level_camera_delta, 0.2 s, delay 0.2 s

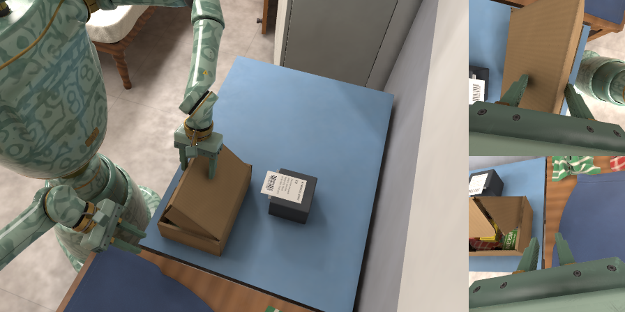R -229 918 378, 73 67 -14, -18 -1 -98, 30. L -92 889 566, -6 97 -24, -94 2 35, 66. Base. Camera 1063, 0 83 56, 100 0 0

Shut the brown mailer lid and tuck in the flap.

R500500500 L495509503497500492499 B500500500
